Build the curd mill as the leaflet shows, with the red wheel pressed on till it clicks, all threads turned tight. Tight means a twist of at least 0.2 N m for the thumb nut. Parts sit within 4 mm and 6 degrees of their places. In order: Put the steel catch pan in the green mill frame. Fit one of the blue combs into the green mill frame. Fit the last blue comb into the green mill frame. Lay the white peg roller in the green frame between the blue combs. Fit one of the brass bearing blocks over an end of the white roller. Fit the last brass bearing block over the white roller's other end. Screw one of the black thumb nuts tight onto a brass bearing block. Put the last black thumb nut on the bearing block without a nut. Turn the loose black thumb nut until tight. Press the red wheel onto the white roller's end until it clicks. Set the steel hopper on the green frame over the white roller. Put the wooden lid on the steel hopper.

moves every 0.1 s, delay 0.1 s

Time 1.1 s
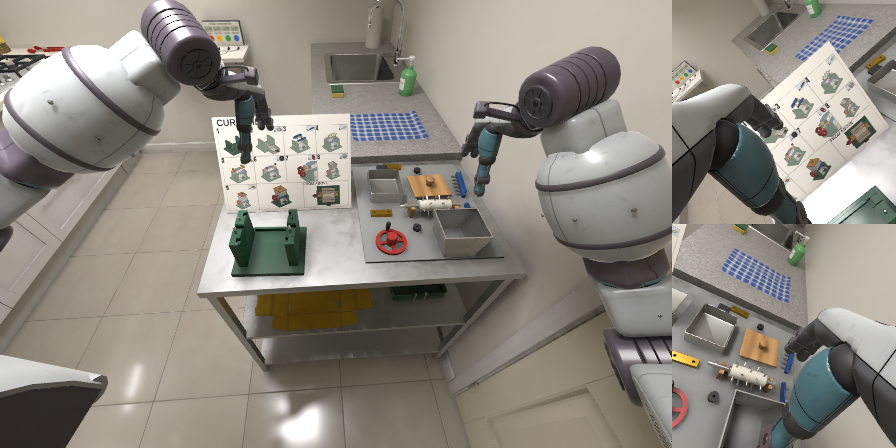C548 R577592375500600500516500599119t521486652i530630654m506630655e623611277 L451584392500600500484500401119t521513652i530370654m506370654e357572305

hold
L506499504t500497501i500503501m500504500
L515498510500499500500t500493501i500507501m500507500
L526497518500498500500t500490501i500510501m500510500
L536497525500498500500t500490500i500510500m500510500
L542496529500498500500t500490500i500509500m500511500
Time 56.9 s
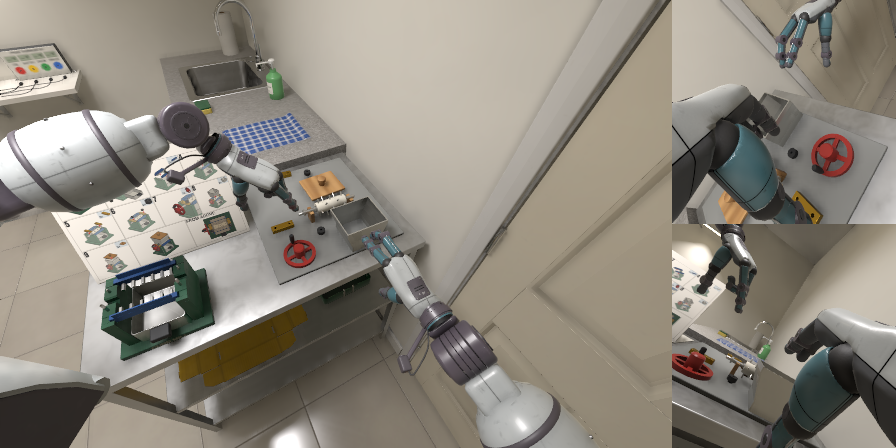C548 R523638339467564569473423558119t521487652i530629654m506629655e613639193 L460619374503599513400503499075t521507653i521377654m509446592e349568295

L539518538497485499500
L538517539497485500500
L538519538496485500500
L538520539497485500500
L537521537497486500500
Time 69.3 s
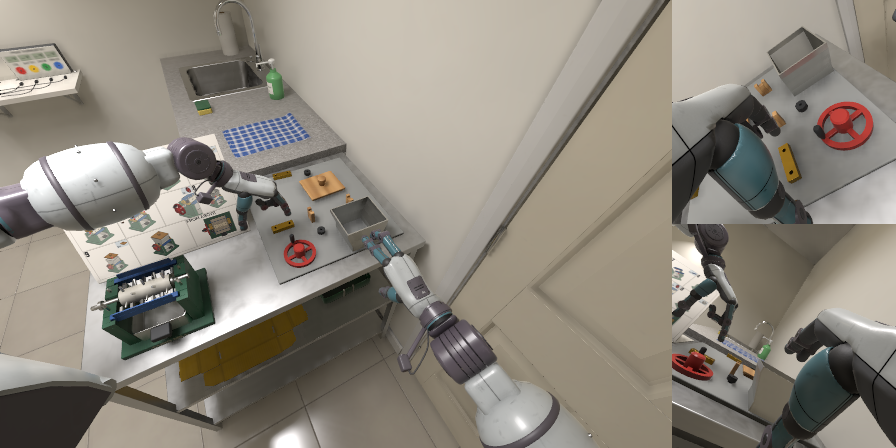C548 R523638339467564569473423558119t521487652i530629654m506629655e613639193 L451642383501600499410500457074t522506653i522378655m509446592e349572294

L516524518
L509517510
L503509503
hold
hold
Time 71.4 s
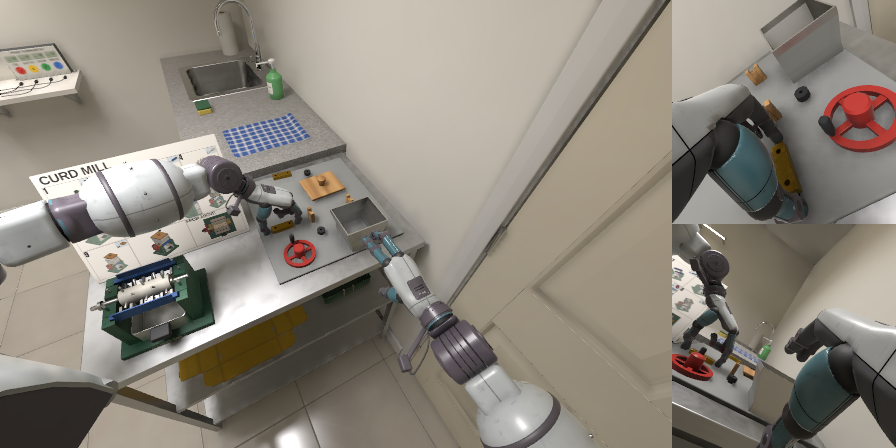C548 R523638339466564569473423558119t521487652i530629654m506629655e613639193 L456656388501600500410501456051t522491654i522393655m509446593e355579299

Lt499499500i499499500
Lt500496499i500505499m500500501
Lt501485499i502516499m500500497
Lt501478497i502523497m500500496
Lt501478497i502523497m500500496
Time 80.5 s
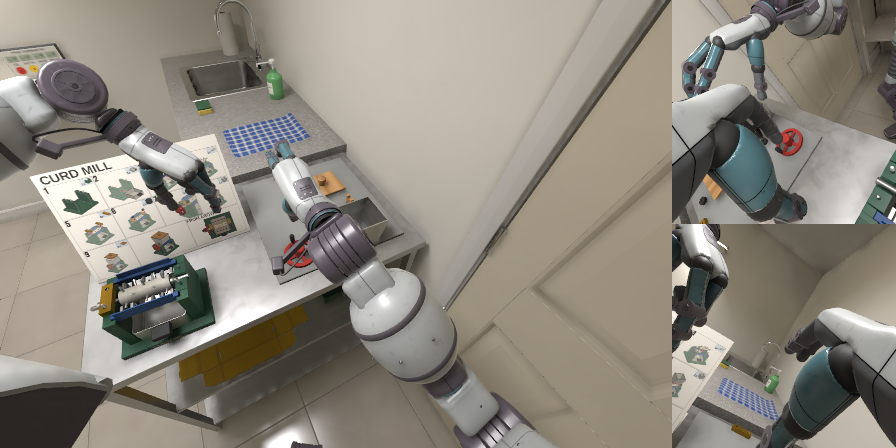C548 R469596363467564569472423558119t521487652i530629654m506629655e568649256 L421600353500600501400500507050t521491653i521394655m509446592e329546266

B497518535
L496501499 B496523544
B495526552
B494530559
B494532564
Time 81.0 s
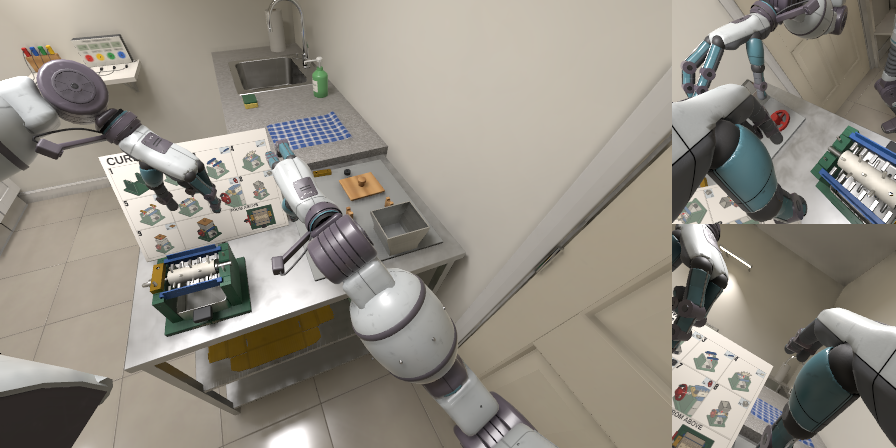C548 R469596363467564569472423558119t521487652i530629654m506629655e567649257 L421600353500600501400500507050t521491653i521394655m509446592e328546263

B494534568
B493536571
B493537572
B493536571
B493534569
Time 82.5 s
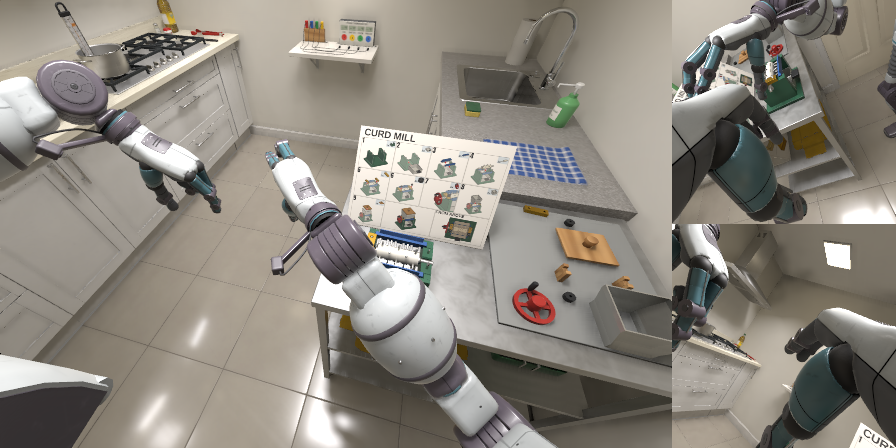C548 R469596363467564569472423558119t521487652i530629654m506629655e570650256 L421600353501600501400500507050t521491653i521394655m509446592e332546267

hold
hold
hold
Rm500499500
Ri498500500m500485501
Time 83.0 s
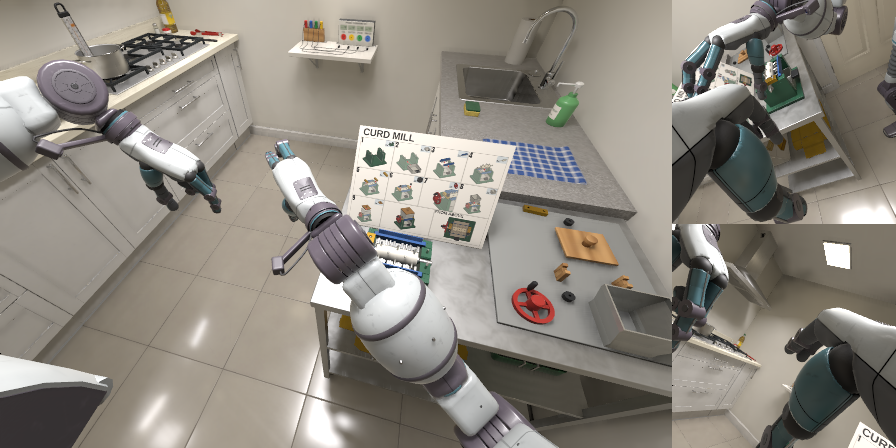C548 R469596363467564569472423558119t521487652i530629654m506629655e570649256 L421600353500600501400500507050t521491653i521394655m509446592e331546267

Ri495500500m500447484
Ri493500499m502436460
Ri494501499m503450447
Rm503478461
Ri499500500m501493482
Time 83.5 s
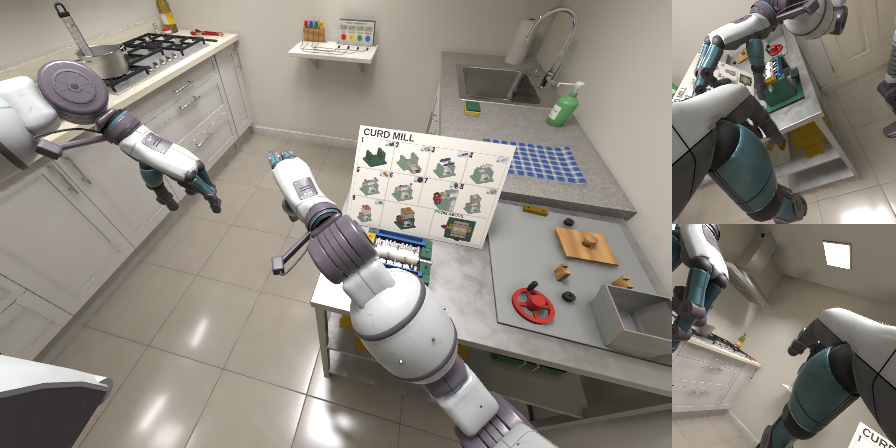C548 R469596363467564569472423558087t521487652i522630653m508558607e570649256 L421600353500600501400500507050t521491653i521394655m509446592e331546267

Rm500498492
Rm500500495
R505499502500500499500t500502501i500497501m500500496
R515498506499498497500t500506501i500494502
R527496511498497494500t500509501i500491501
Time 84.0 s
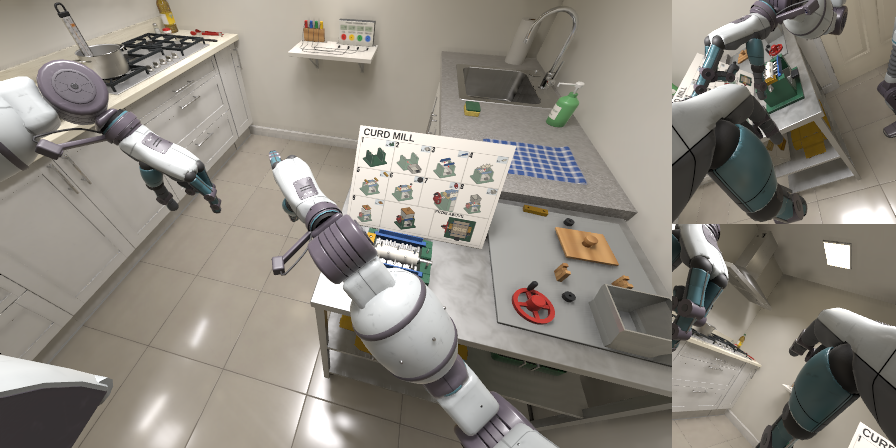C548 R471595364468565569471424558083t522488652i522628653m508554593e574648258 L421600353500600501400500507050t521491653i521394655m509446592e331546267

R540494516498496492500t500511501i500490501
R548493519497495491500t500510501i500490500
R550493520496494490500t500507500i500491500
R550492520496494490500i500496500
R550492520497494490500t499501498i499496500e563450516
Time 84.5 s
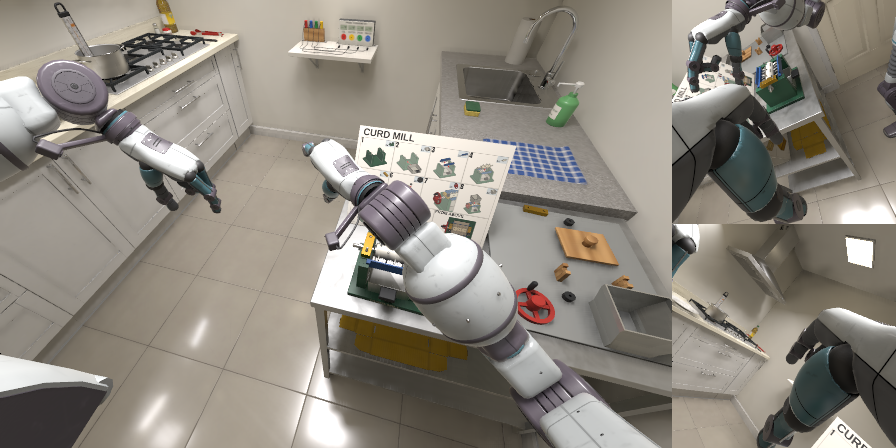C548 R491593371473572564456431558060t522503655i522613655m508554593e598634268 L421600353500600501400500507050t521491653i521394655m509446592e331546267

R550492519497494489500t499502500i499496500
R550493520497494489500t500505500
R550492520496494490500
R550493520496495490500
R550492520497495490500t500504500i501494500m500500499
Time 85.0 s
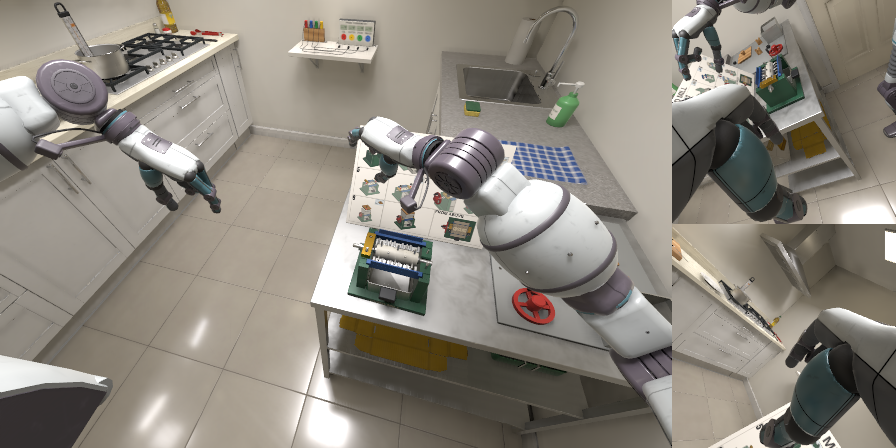C548 R521589383482580557436447555053t521507653i521607655m508554593e632602274 L421600353500600501400500507050t521491653i521394655m509446592e331546267

R549493520496494490500t499500500i501500500m500501500
R550493519496494490500t499500500i500502500
R550493519497495490500t500499500m500500501
R550495518497495490500
R551496516497495491500
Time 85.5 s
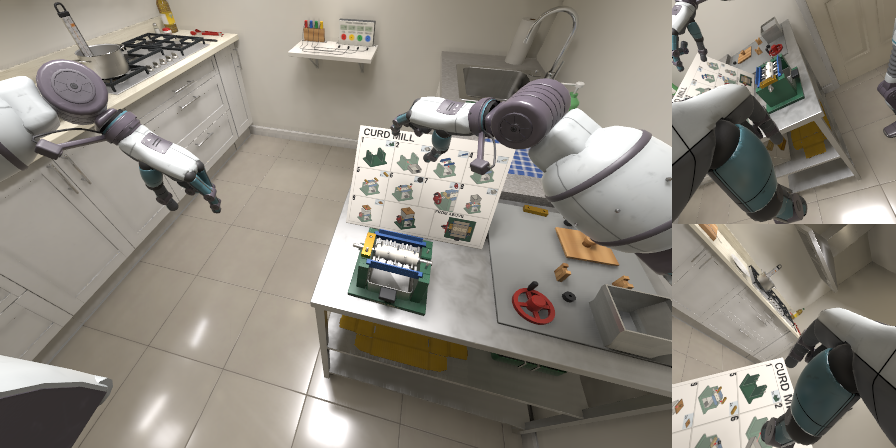C548 R549585393493586551422463551052t521508653i521607655m508555593e645582273 L421600353500600501400500507050t521491653i521394655m509446592e331546267

R552497515497496492500
R552498514497496492500
R552499512497496492500
R552500510497497493500
R553501509498497494500
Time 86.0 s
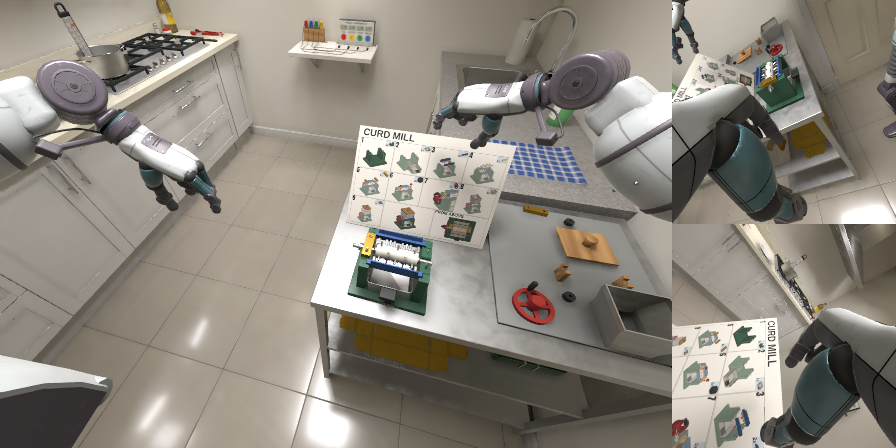C548 R577584401502589546413478545052t521508653i521608655m508554593e649574271 L421600353500600501400500507050t521491653i521394655m509446592e331546267

R553502508498497494500
R553505506498498495500
R554506505498498495500
R554506504498498496500e504491496
R554506503498498496500e504491497
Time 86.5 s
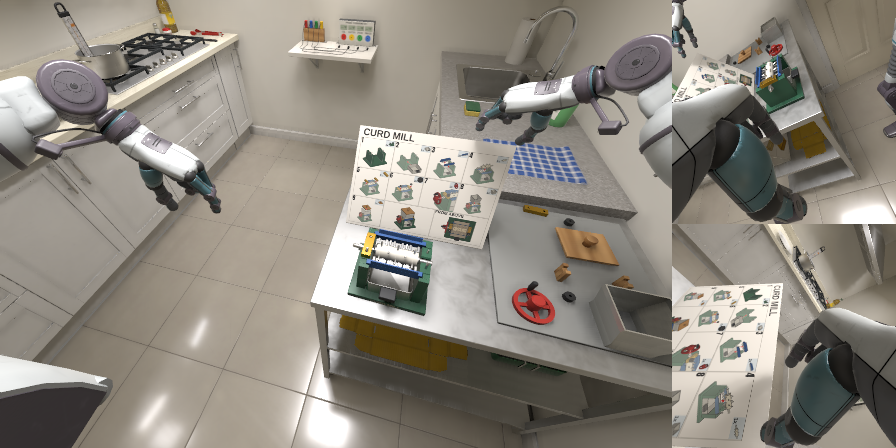C548 R607586404507590544410488541052t521508653i521608655m508554593e652570268 L421600353500600501400500507050t521491653i521394655m509446592e331546267

R554506502498499496500e503493498
R553509501498499497500e501495501
R553508502498499497500e500494503
R552510502498498497500e499495506
R550518502498498496500e497498507
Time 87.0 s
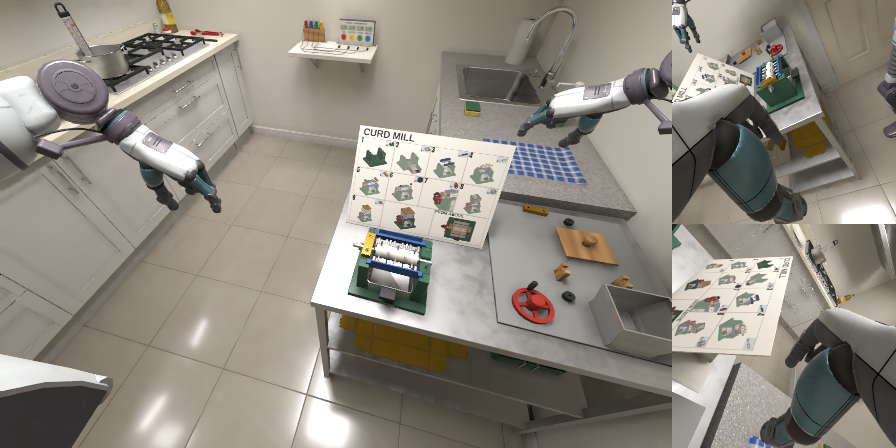C548 R636590405511591541408494538052t521508653i521608655m508554593e652568270 L421600353500600501400500507050t521491653i521394655m509446592e331547268

R547524502499499496500e496500507
R542531502499499497500e495502507
R534542501498500497500
R524549501
R515550501500500498500
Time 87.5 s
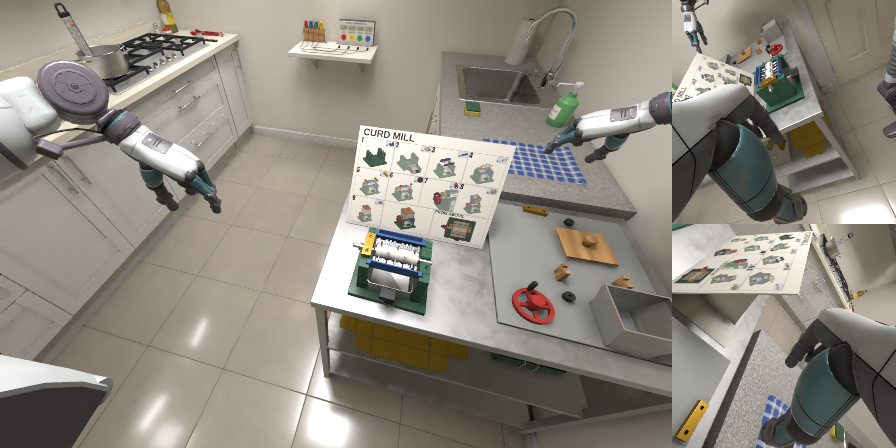C548 R659607406513591539407499536052t521508653i521608655m508554593e649570273 L421600353500600501400500507050t521491653i521394655m509446592e331546267

R509553500
R503555500
R501554500e491517503
R500553500
R500545500
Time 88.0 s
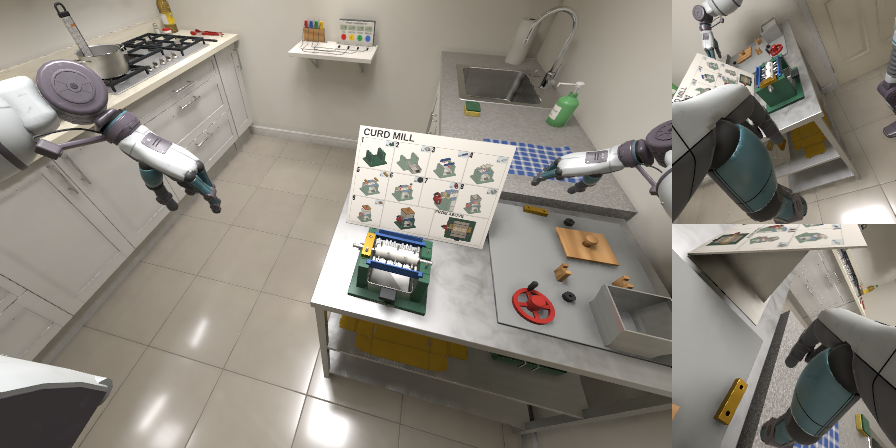C548 R662636406514591539406499535052t521508653i521608655m508554593e644581276 L421600353500600501400500507050t521491653i521394655m509446592e331546267

R499536499
R499522500
R500509500
hold
hold
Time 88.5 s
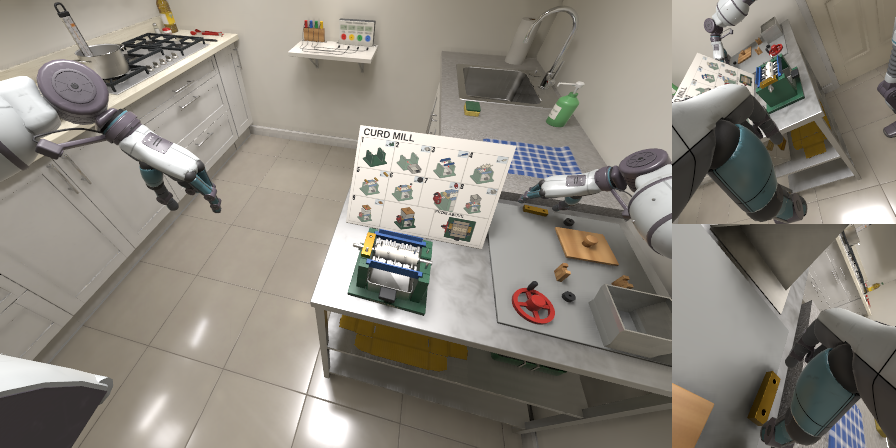C548 R662650406515591539406500535052t521508653i521608655m508554593e641585277 L421600353500600501400500507050t521491653i521394655m509446592e331546267

hold
R503506498499500500500
R505511497
R503514498499500500500
R501513500
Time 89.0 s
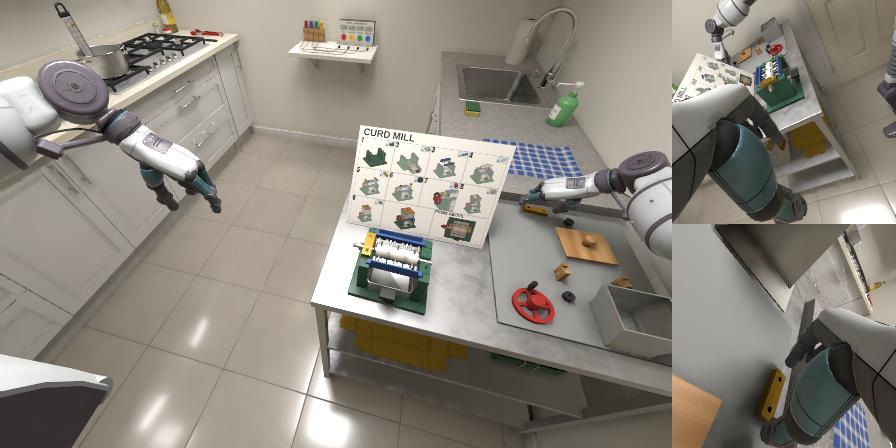C548 R663653405514591538406500535052t521508653i521608655m508554593e639586278 L421600353500600501400500507050t521491653i521394655m509446592e331546267

R500508500
hold
hold
hold
hold
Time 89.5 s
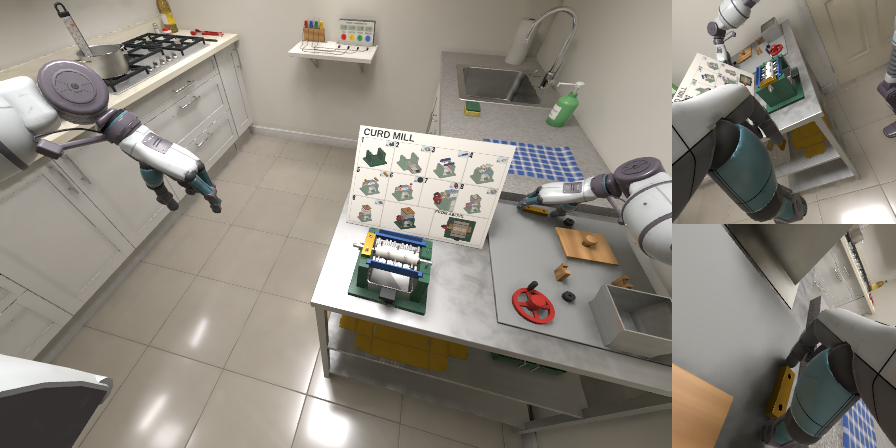C548 R663655405515591538407500535052t521508653i521608655m508554593e639586279 L421600353500600501400500507050t521491653i521394655m509446592e331546267

hold
Rt500503500i500498500
Rt500507500i500494500
R500500500t500510500i500491500
Rt500511500i500489500
Rt500499500i501500500
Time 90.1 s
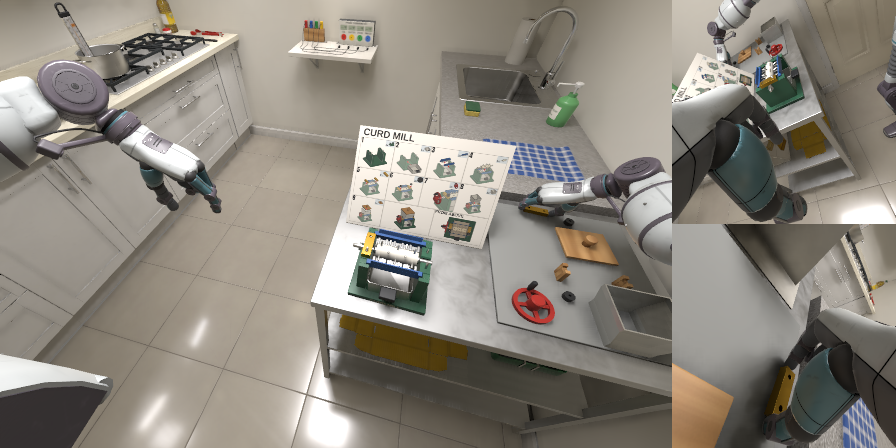C548 R663655405515591538407500535043t521515654i521602655m508554593e639586279 L421600353500600501400500507050t521491653i521394655m509446592e331546267

Rt501507499i501493499m500500498
Rt501516498i502484498m500499496
Rt501524497i502477497
R500494500m500500496
R500482500t502525497i503475497m500500496
R500466500m500500496
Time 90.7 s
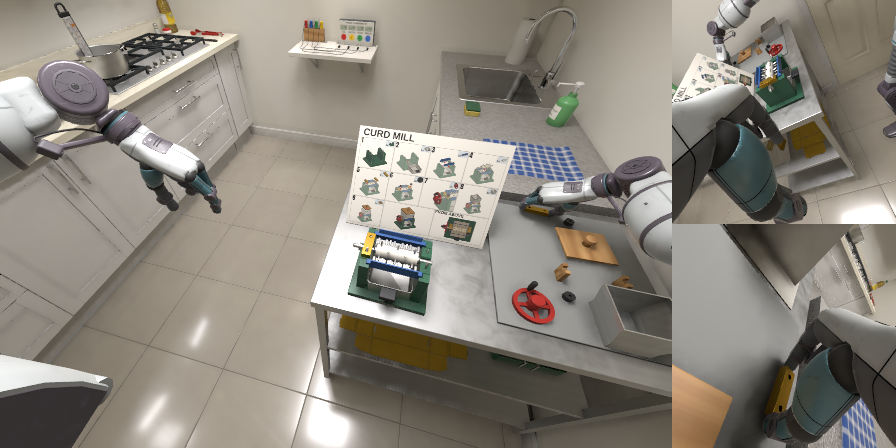C548 R663653405515591538407500535041t522516653i521600654m509554587e640585278 L421600353500600501400500507050t521491653i521394655m509446592e331546267

R499453499500499500500t501525496m500500496e515482491
R495447497500498500500e516479491
R491445494499496500500m500500496e514480490
R483449490499492500500e513483491
R474455485498488501500m500500497
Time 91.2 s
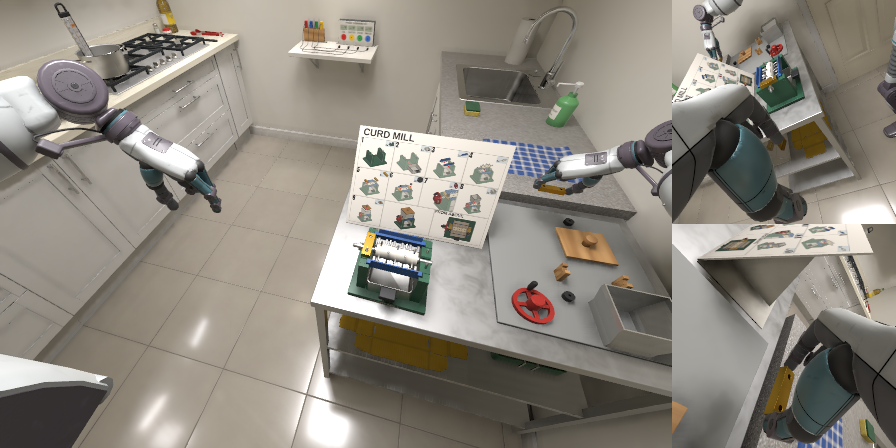C548 R659625403513591538404501529040t522516653i521600655m509554581e648576272 L421600353500600501400500507050t521491653i521394655m509446592e331546267

R467463480497485501500m500501498
R462470477497483501500
R458479474496481501500m500502498
R457485473496480500500
R456488474496481501500e503497495
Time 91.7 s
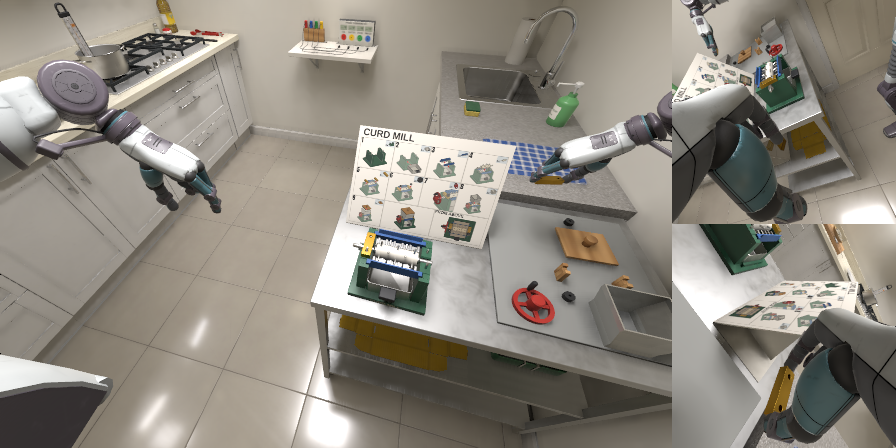C548 R638611390502593536400503498041t522516653i521600655m509556578e652573267 L421600353500600501400500507050t521491653i521394655m509446592e331546267

R456491474496481501500
R456492474497480501500
R456494473498480501500
R455496473498480502500
R455498473498480502500
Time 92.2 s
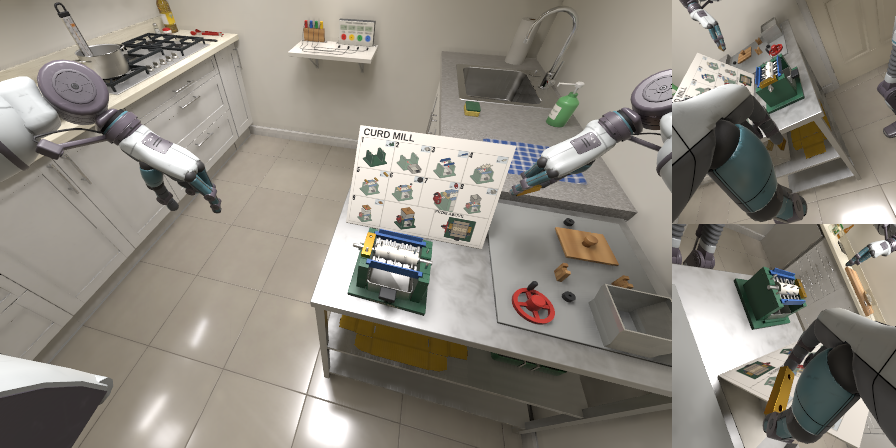C548 R614607375490595531407502464041t522516653i521600655m509556578e652574265 L421600353500600501400500507050t521491653i521394655m509446592e331546267

R455499474498480502500e497504503
R456501474499480502500e497504504
R456503474500480502500e496507504
R455505473500480503500e494510505
R455506474501480503500e493511506
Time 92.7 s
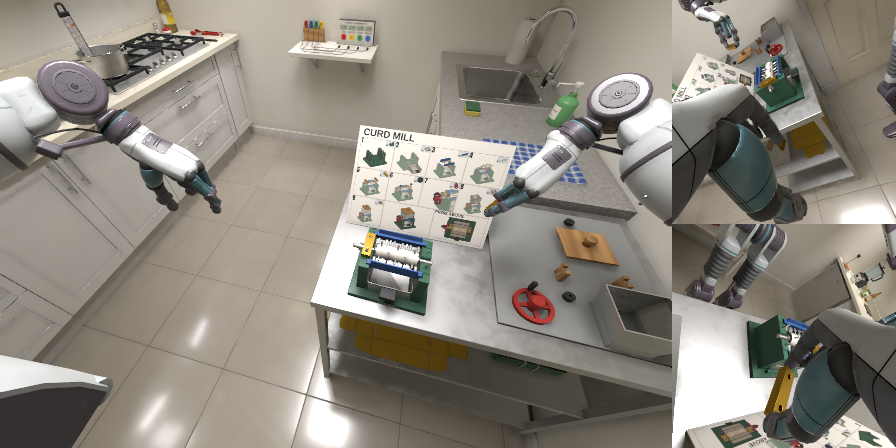C548 R590608360478594525426500433041t522516653i521600655m509556578e651577266 L421600353500600501400500507050t521491653i521394655m509446592e331546267

R455508474501480503500e492512506
R456510474501480503500e491513507
R456510474501480503500e490513508
R456512474501481503500e488514509
R457513475501481503500e487515510
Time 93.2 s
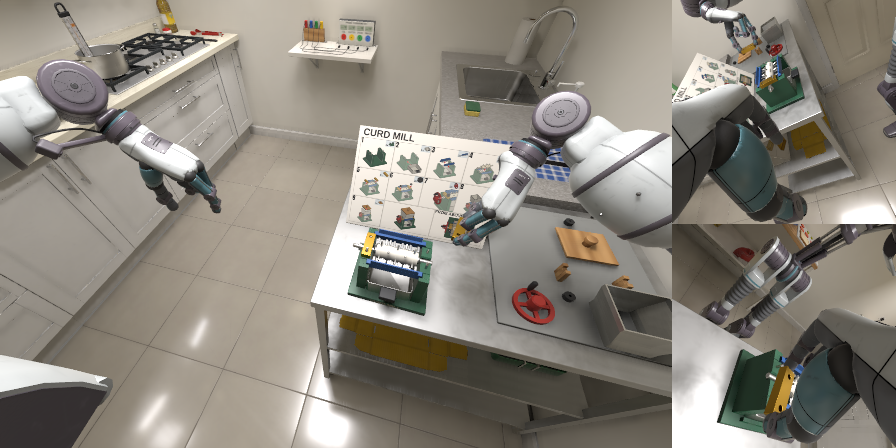C548 R566614346466593517455500411041t522516653i521600655m509556578e646584269 L421600353500600501400500507050t521491653i521394655m509446592e331546267

R465514479501484503500e488513509
R477515486501490502500
R489512493500495501500
R497506498
hold
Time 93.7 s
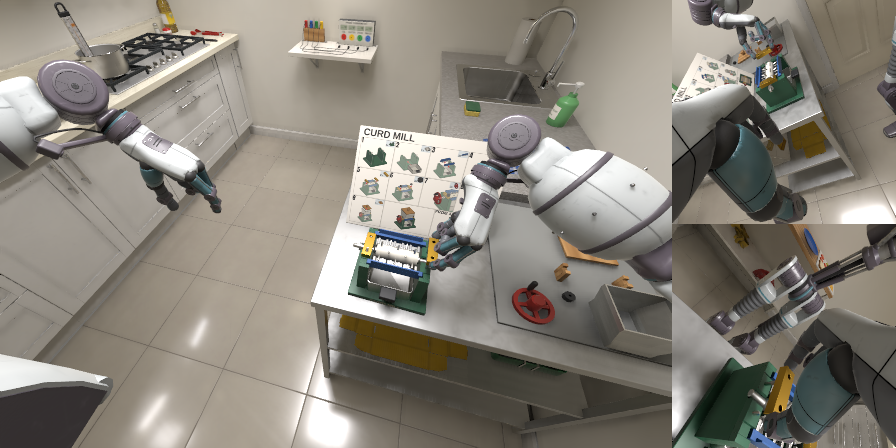C548 R555620339462591512471501404041t522516653i521600655m509556578e642589272 L421600353500600501400500507050t521491653i521394655m509446592e331546267

R500499500
hold
R499500501500500501500
R499501503501500503500
R499502503501500503500
R500504501
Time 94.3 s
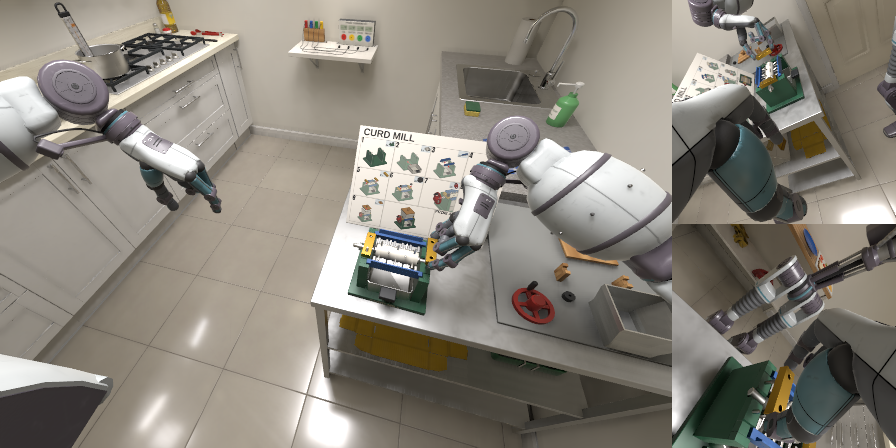C548 R554621340459590513471500404041t522516653i521600655m509556578e642589272 L421600353500600501400500507050t521491653i521394655m509446592e331546267

R500505500
R500505500
R500505500
R500505500
R500505500
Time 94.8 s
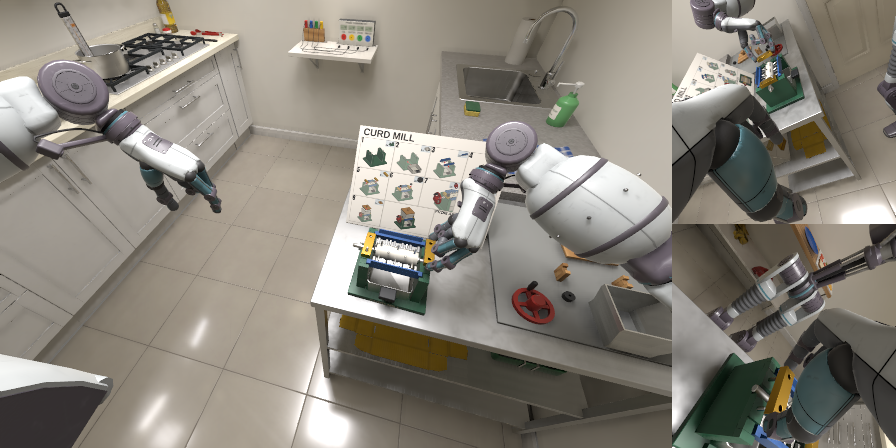C548 R554623340459590513471500404041t522516653i521600655m509556578e642591271 L421600353500600501400500507050t521491653i521394655m509446592e331546267

R500504500
R500504500
R500504500
R500505500
R500505500
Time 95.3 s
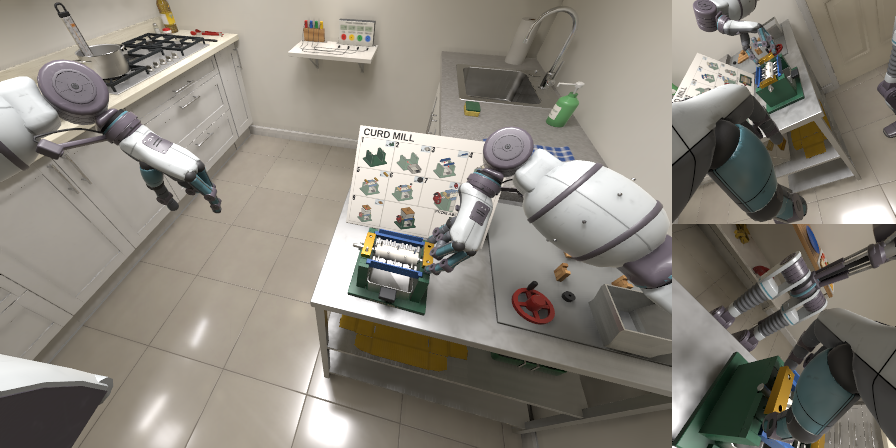C548 R554626340459590513471500404041t522516653i521600655m509556578e641592271 L421600353500600501400500507050t521491653i521394655m509446592e331546267

R500505499
R500505499
R500504500
hold
hold
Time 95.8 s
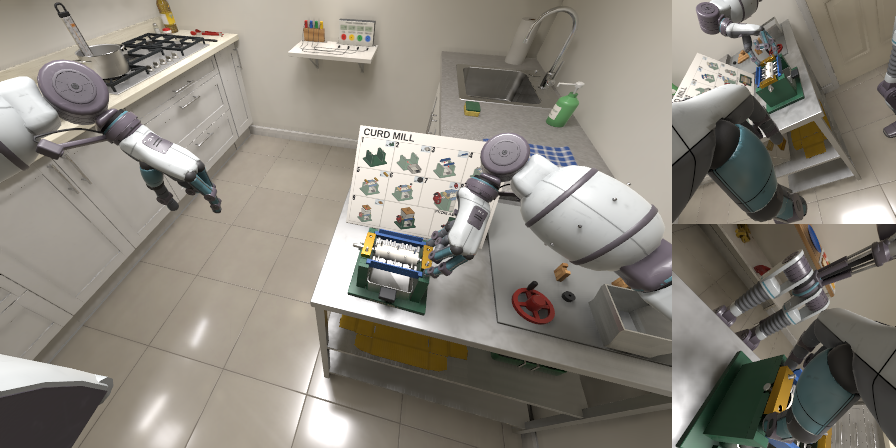C548 R554629340459590513471500404041t521516653i521600655m509556578e641592270 L421600353500600501400500507050t521491653i521394655m509446592e331546267

Rt501519498i502481498
Rt500506500i500493500
Rt500499500i500501500
hold
R500500500
Rt500499500i500501500
Rt500497500i500502500
Rt500494500i500505500m500499504
Rt500495500i500504500m500499507
Rt500498500i500501500m500500507
Rm500500508
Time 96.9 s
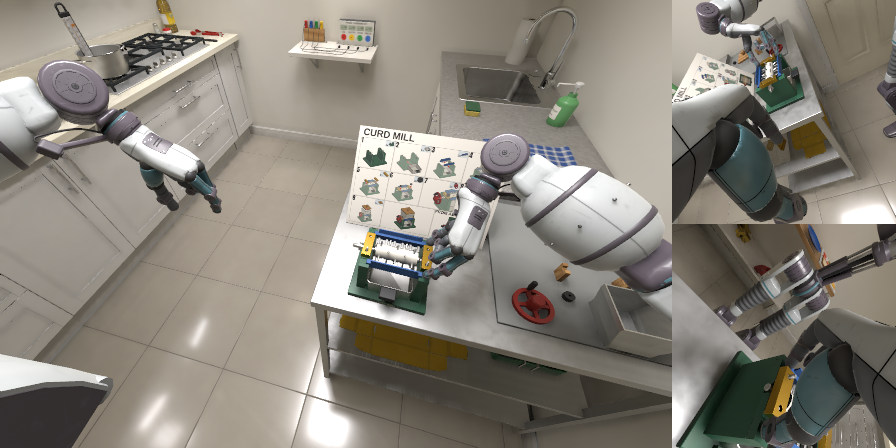C548 R554629340459590513471500404051t521509653i521607655m509555582e641592270 L421600353500600501400500507050t521491653i521394655m509446592e331546267

Rm500500507
Rm500499506
hold
R500499500
R500493500
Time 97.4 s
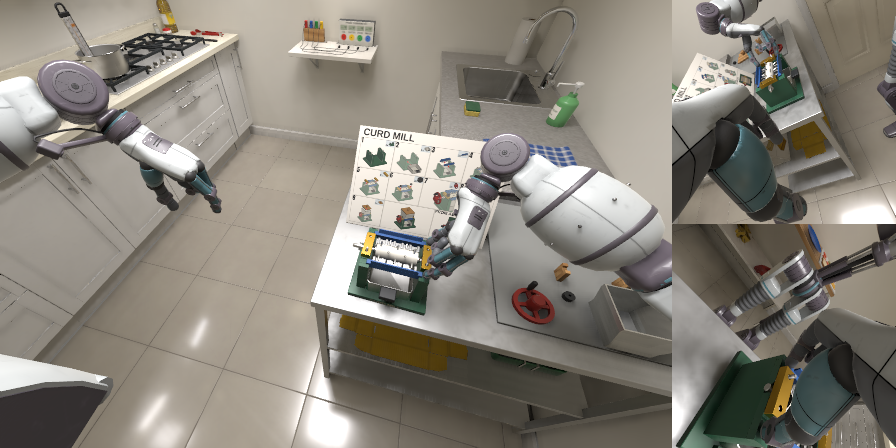C548 R554629340459590513471500404051t521509653i521606655m508554593e641592270 L421600353500600501400500507050t521491653i521394655m509446592e331546267

R500487500
R500490500
hold
hold
hold
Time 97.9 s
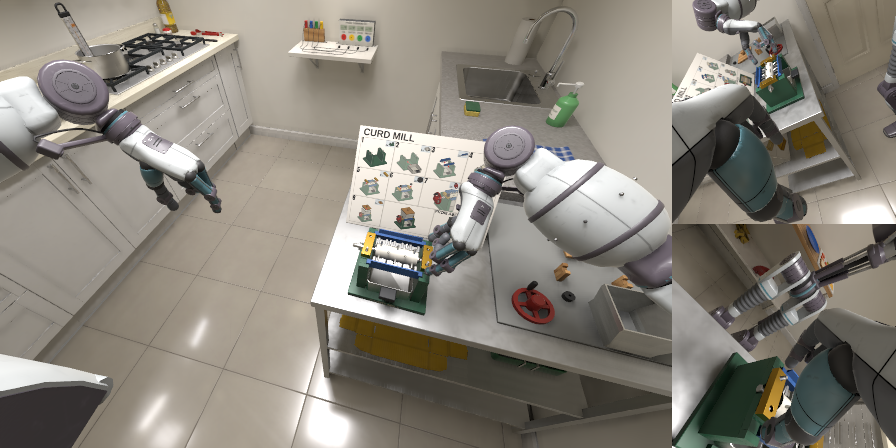C548 R554625340459590513471500404051t521509653i521606655m508554593e641591271 L421600353500600501400500507050t521491653i521394655m509446592e331546267

hold
Rt500498500i501504500m500500505
Rt500491501i505511501m499506527
Rt500483500i507515501m498527550
Rt500481499i510518499m498566552
Rt500487498i508512498m499566531
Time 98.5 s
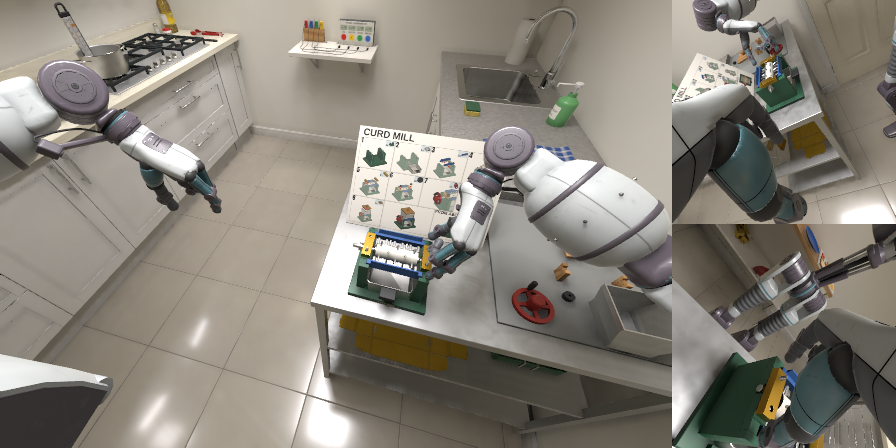C548 R554625340459590513471500404079t521496654i527621656m506570636e641591271 L421600353500600501400500507050t521491653i521394655m509446592e331546267

Rm503541507
Rm503518499
hold
R500498500t500501500i500498500m501497500
R500490500t500504501i500495501m500490500
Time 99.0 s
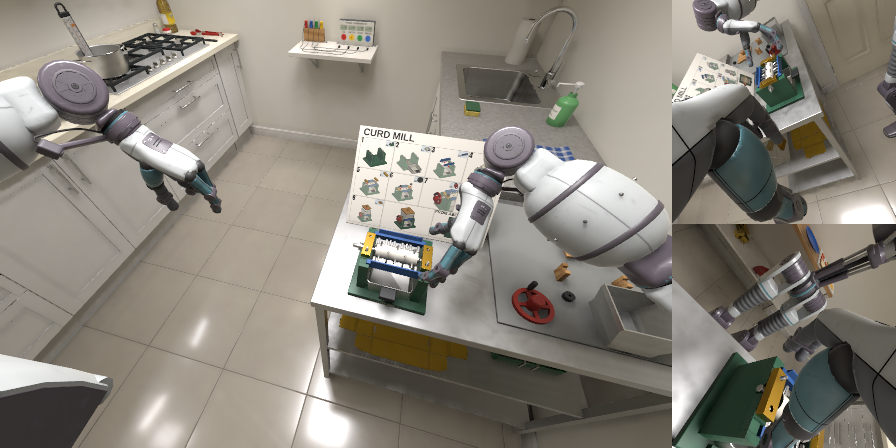C548 R554625340459590513471500404119t521487652i534630654m509630654e641591271 L421600353500600501400500507050t521491653i521394655m509446592e331546267

R502483500500501500500t500507501i500492501m500488500
R513486501498504497500t500510501i500491500m500489500
R524495501495508494500t500511500i500490500m500489500
R532506502494511493500t500511500i500490500m500489500e512489490
R537514501493511492500t500510500i500490500m500489500e513490487
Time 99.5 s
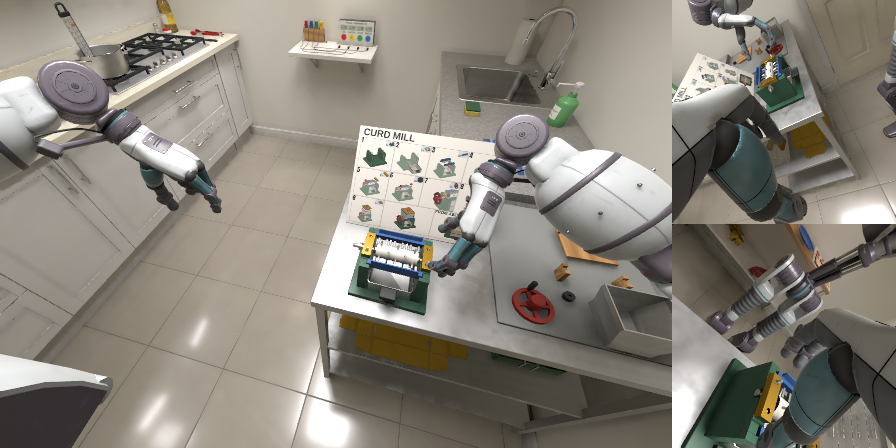C548 R560620340464592512465499406096t521498653i534617655m509613654e644588270 L421600353500600501400500507050t521491653i521394655m509446592e331546267

R541517499494511492500t500510500i500490500m500489500
R543515498495510492500t500511500i500490500m500489500
R545512497496508493500t500511500i500490500m500489500
R545511495496507494500t500510500i500489500m500490500
R546511494497507494500t500510500i500489500m500490500
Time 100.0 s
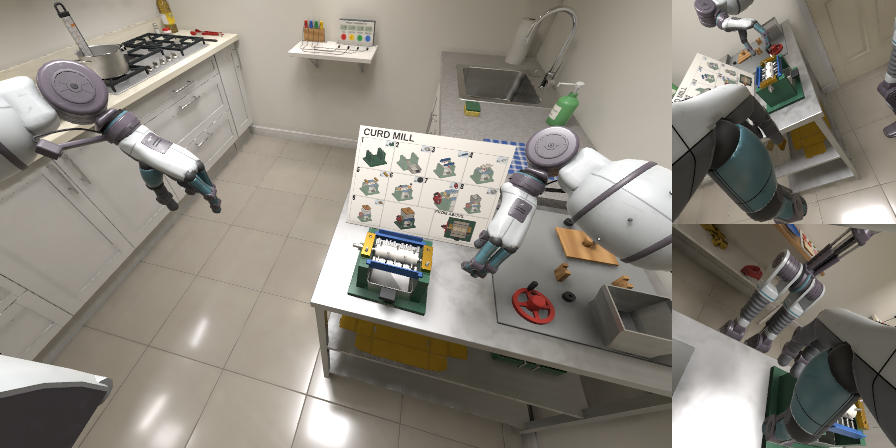C548 R585628339480598508446495416059t521517653i533599655m509593654e652583259 L421600353500600501400500507050t521491653i521394655m509446592e331546267

R546510494498507495500t500510500i500489500m500495500e512488482
R546508494498506495500t500510500i500495500m500497500e512487483
R546508494498505495500t500503500i500495500e510489484
R546509493498505495500t500503500m500499500e509491485
R546507493498505495500i500498500m500498500
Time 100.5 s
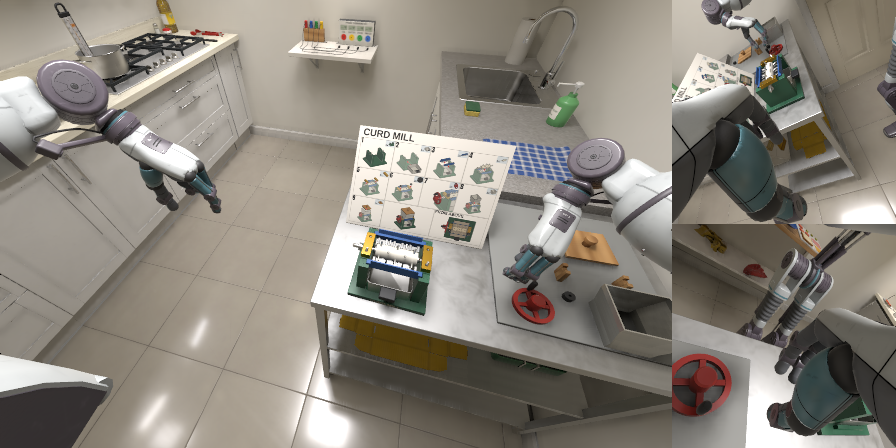C548 R610633336489599505437497423037t521529653i533586655m509585654e657577250 L421600353500600501400500507050t521491653i521394655m509446592e331546267

R546508493498505496500t501510498i500495499m500495499
R546509493498505496500t500502500i500499500m501500500
R546511493498505495500m500502500
R544514493499505495500
R539518494499504496500i500501500
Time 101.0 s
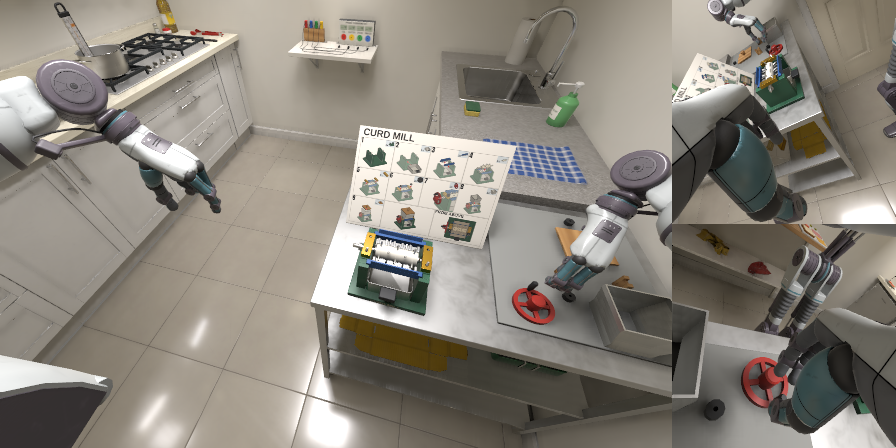C548 R636638332496600502429499429031t522532653i533584655m509585654e660574244 L421600353500600501400500507050t521491653i521394655m509446592e331546267

R533521495499503496500
R519522498499502497500e499501501
R506519499
R500511500
hold
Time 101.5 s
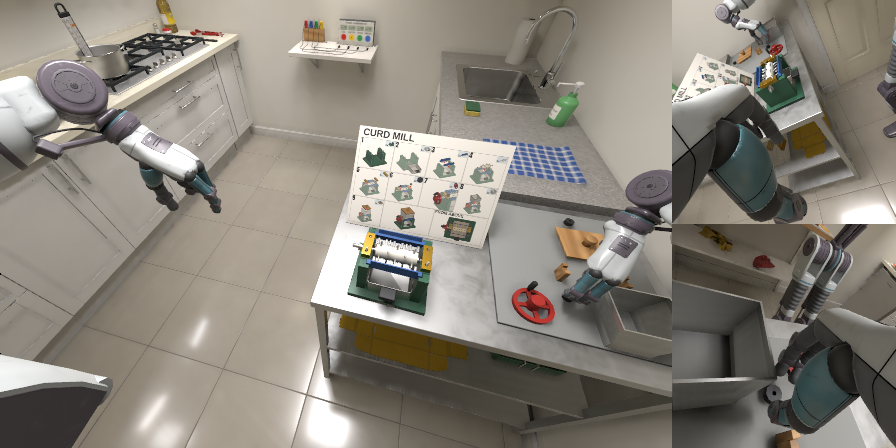C548 R648649330500600501426501433032t521532653i534585655m509585654e660575244 L421600353500600501400500507050t521491653i521394655m509446592e331546267

hold
R500500500
hold
hold
R499507499
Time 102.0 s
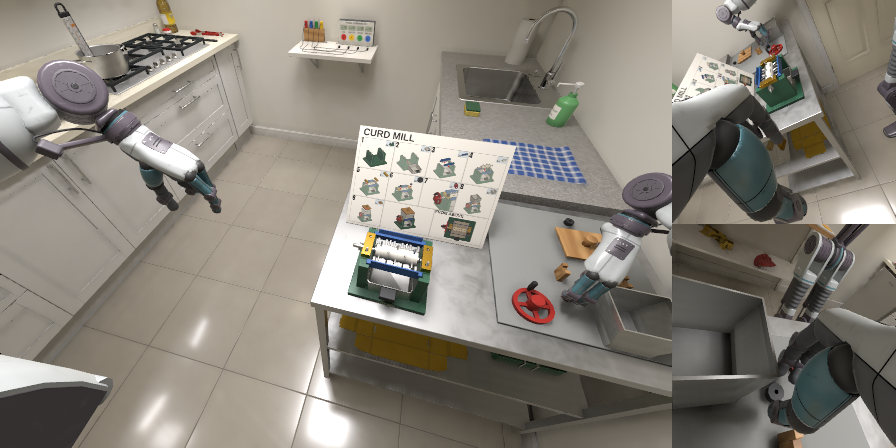C548 R648649330501600501426501433033t521532653i534585655m509585654e660575244 L421600353500600501400500507050t521491653i521394655m509446592e331546267

R498513498500500501500
R499516498
R500513500
R500508500
hold
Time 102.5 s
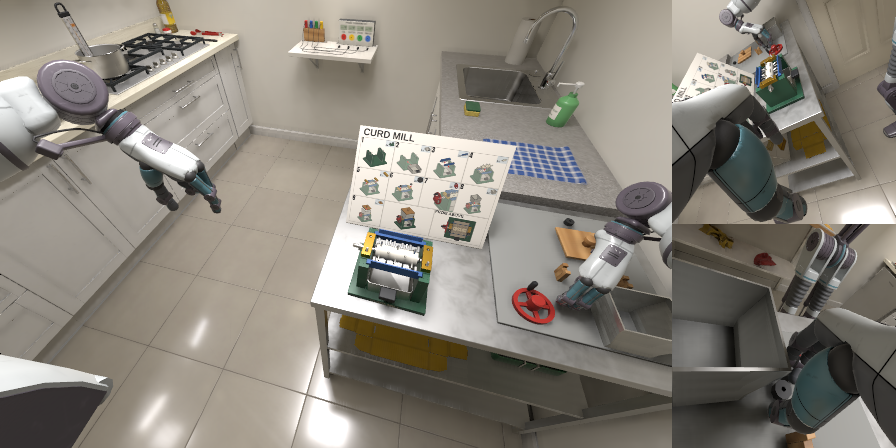C548 R648655329500600501426500433033t521532653i534585655m509585654e659578244 L421600353500600501400500507050t521491653i521394655m509446592e331546267

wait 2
Rt500502500i500499500m500499500
Rt500506500i500495500m500496500
hold
Rt500505500i500495500m500496500
Rt500505500i500495500m500496500
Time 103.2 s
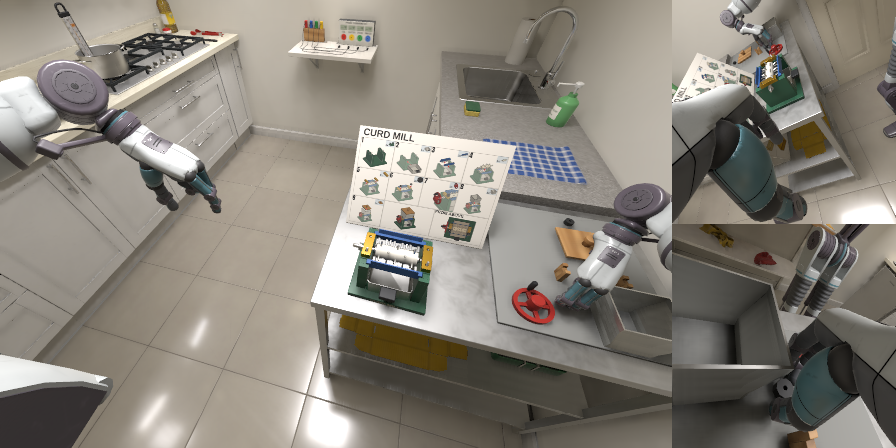C548 R647656329500600501426501433024t521536653i534580655m509582654e659578244 L421600353500600501400500507050t521491653i521394655m509446592e331546267

Rt500505500i500495500m500496500
Rt500505500i500495500m500496500
Rt500502499i500499500m501500500
Rt501508498i499497499m500498499
Rt501514496i499494498m500495498
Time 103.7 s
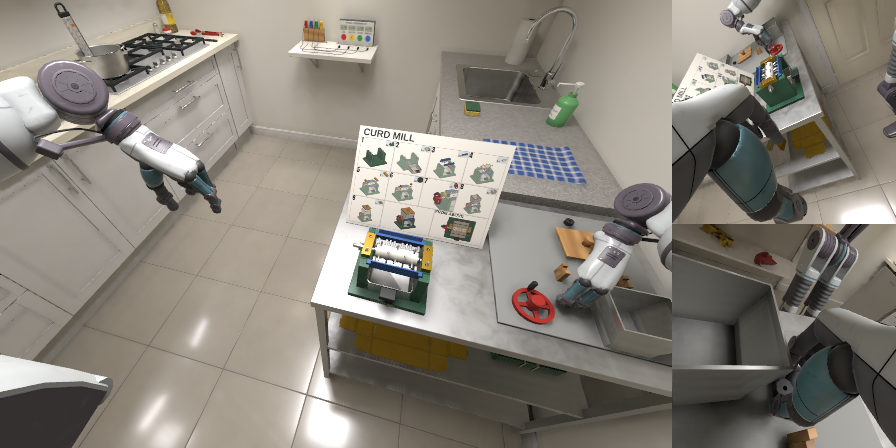C548 R648655329500600501426501433018t521538654i534576655m509578655e659578244 L421600353500600501400500507050t521491653i521394655m509446592e331546267

R500499501t502518495i499492497m499493497
R500489501
R498476500i499491497m499492497
R489465501500499500500
R477462502499498500500
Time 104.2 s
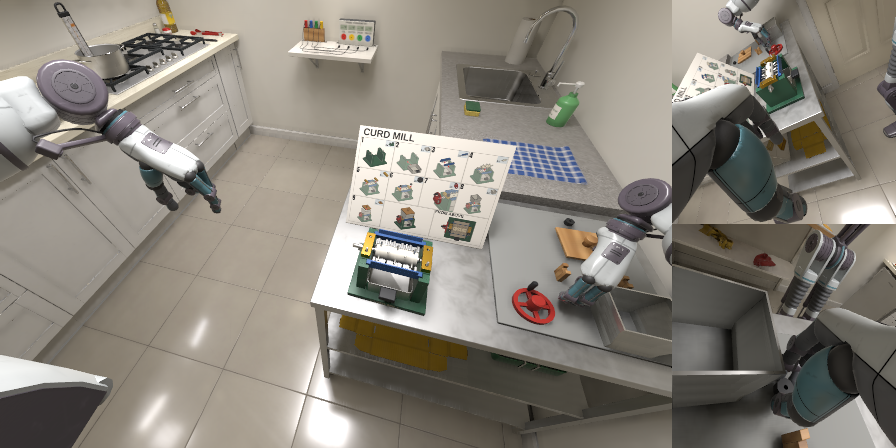C548 R646649329500600501426501432014t521541653i535575654m508577654e660575243 L421600353500600501400500507050t521491653i521394655m509446592e331546267

R462468503499496500500
R452479503500495500500e499498508
R447485504500495500500
R447485504499494501500
R447485504499493501500e492506519
